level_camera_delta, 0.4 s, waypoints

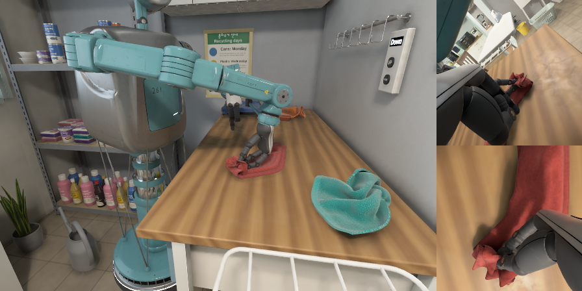R 71 295 627, -75 59 -31, 54 81 22, 0, tips 14 37 125, 22 49 125, 4 50 125. L 49 223 774, 2 99 -17, -8 17 98, 0, tips 21 -45 80, 17 -48 124, 6 -43 75. Base. Camera 1163, -1 36 93, 100 2 0

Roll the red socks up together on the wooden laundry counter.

R501500500501500499500t506540479i496476487m501488493 L481508432475493497500t500500500i500500501m500500500 B500500500
